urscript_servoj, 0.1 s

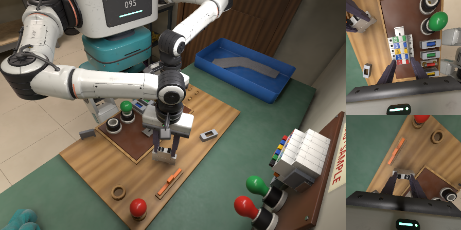R joints 88 33 -89 80 -91 90 106, 538 -186 75, 0 0 -100, -86 -51 0, 44. L joints 101 2 -103 88 -78 78 -1, 411 -57 84, 0 0 -100, -99 -10 0, 53. Torso joints 322. Base. Camera 765 -440 613, -43 52 -74, 71 70 8
servoj([1.5376, 0.5757, -1.5577, 1.3994, -1.5940, 1.5633, 1.8554]) # right
rq_move(167) # right
servoj([1.7646, 0.0401, -1.8008, 1.5353, -1.3668, 1.3552, -0.0191]) # left
rq_move(150) # left
set_torso([0.322])
set_base([0.000, 0.000, 0.0000])

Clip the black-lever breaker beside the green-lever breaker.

servoj([1.5480, 0.5763, -1.5528, 1.4017, -1.5876, 1.5751, 1.8568]) # right
rq_move(187) # right
servoj([1.7773, 0.0445, -1.7894, 1.5396, -1.3562, 1.3676, -0.0193]) # left
